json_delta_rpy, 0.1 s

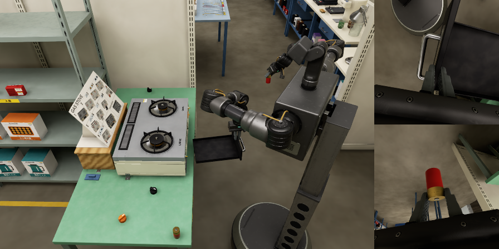R 422 -636 1079, 51 -24 -83, 46 89 3, 32. L 366 -40 957, -3 1 -100, 77 64 -2, 10. Base. Camera -103 1110 2120, 45 -61 -65, -82 -57 -4

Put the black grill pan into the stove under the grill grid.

{"right": {"grip": 0.00}, "left": {"position": {"x": 10.5, "y": -6.1, "z": 1.1}, "rotation": {"roll": -0.2, "pitch": -0.3, "yaw": -3.2}, "grip": 0.00}}
